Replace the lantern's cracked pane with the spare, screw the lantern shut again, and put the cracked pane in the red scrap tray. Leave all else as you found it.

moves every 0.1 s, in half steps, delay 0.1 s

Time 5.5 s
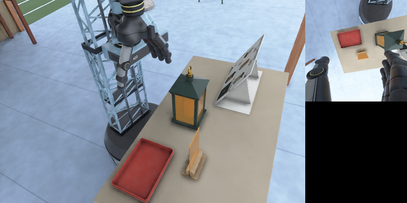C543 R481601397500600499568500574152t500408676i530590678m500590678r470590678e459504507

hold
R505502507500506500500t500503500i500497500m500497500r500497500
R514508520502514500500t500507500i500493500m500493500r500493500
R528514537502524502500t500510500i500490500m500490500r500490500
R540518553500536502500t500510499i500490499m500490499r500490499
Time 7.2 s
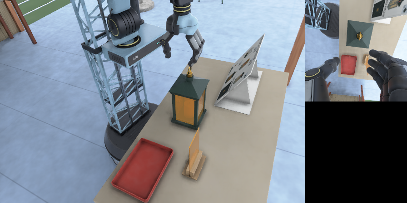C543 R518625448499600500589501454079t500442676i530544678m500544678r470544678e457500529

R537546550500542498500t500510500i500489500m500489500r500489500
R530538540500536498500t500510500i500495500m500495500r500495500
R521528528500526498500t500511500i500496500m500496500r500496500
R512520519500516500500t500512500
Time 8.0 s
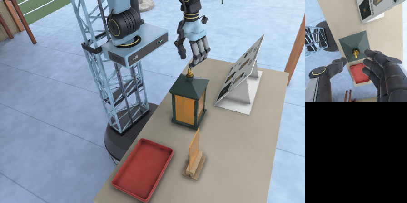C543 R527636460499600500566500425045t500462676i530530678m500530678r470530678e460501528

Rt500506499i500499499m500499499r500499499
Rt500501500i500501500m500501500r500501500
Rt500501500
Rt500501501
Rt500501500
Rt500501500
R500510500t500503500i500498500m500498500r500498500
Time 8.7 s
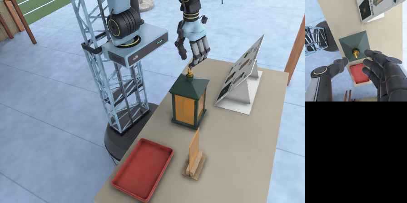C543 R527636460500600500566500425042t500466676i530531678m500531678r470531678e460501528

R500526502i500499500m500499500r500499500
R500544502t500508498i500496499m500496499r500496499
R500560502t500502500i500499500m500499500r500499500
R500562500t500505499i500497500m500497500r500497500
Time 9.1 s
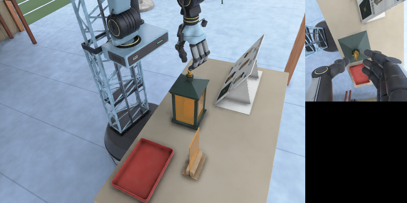C543 R527641460499600500566500425037t500469676i530530678m500530678r470530678e463501525

R500552500500500498500t500498501i500500501m500500501r500500501
R500536502
R500524502
R500514500
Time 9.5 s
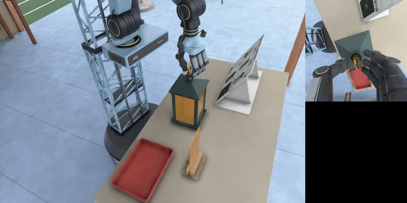C543 R527653461500600500566500425034t500471676i530528678m500528678r470528678e468503520

hold
hold
hold
Rt500504500i500496500m500496500r500496500
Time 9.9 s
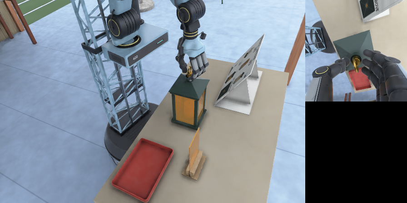C543 R527654461500600500566500425036t500470676i530529678m500529678r470529678e469503519

Rt500507500i500492500m500492500r500492500
Rt500510500i500489500m500489500r500489500
Rt500505500i500494500m500494500r500494500
Rt500501500i500498500m500498500r500498500
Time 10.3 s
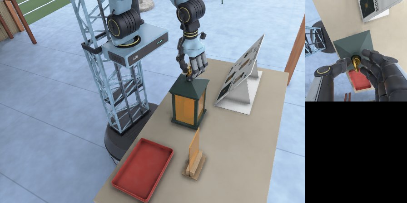C543 R527654461500600500566500425024t500475676i530522679m500522679r470522679e469503519

Rt500505498i500498499m500496498r500498499
Rt500511496i500496498m500493497r500496498
Rt500516494i500493497m500491496r500493497
R500500500500480500500i500495498r500495498
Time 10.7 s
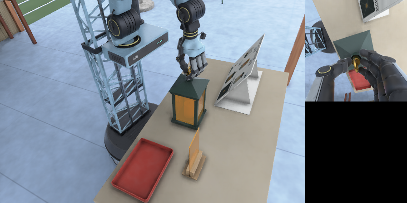C543 R527654461500600500566500425021t500477676i530517677m500522678r470517677e469503519

R500500498500446500500i500496499m500488497r500496499
R502498496500424500500
R502498498500416500500m500487496
R502500498500414500500
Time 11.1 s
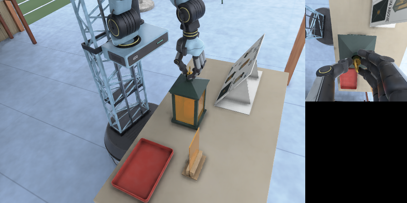C543 R526654461500600500591500457020t500478675i530512676m500522679r470512676e469503518

R502500498500412500500
R502498498502412500500
R504498498502414500500
R504500498500414498500
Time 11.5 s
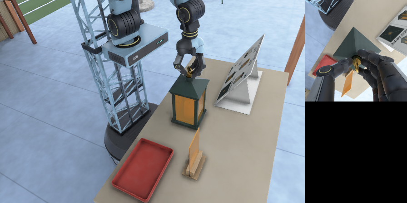C543 R526654461499600500598500520020t500478675i530512676m500522679r470512676e468503517

R504500498500412498500
R504498500500420500500
R504500500500452500500
hold
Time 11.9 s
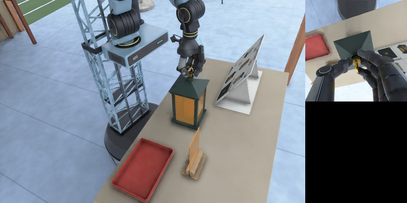C543 R526654460500600500571500571020t500478675i530512676m500522679r470512676e467503516

hold
Rt500513495m500488496
Rt500506498m500494498
Rt500499500m500500501
R504500500500500500500i500501500m500501500r500501500
hold
R502500500500502500500t500500499i500502500m500501499r500502500
